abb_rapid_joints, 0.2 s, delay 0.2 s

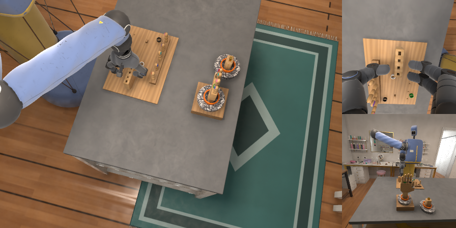R joints 111 51 -122 124 -70 3 -16, 613 -301 939, -2 0 -100, -100 8 2, 40, tips 0 -32 159, 15 30 160, -15 31 160. Torso joints 728. Base. Camera 884 -808 2147, -5 29 -96, 98 20 1
MoveAbsJ [110.6,51.3,-122.5,123.7,-70.0,2.8,-16.4], vmax, fine, tool0;
g_MoveTo 40.2;
Set_thumb [0.0,-32.1,158.7];
Set_index [15.2,30.4,160.0];
Set_middle [-15.2,30.8,159.9];
Set_torso [728.4];
Set_base [0.0,0.0,0.0];

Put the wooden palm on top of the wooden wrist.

MoveAbsJ [107.1,50.5,-124.1,122.3,-67.1,-0.6,-16.7], vmax, fine, tool0;
g_MoveTo 34.4;
Set_thumb [0.0,-28.1,158.7];
Set_index [15.2,26.4,160.0];
Set_middle [-15.2,26.8,159.9];
Set_base [0.1,0.1,0.0];
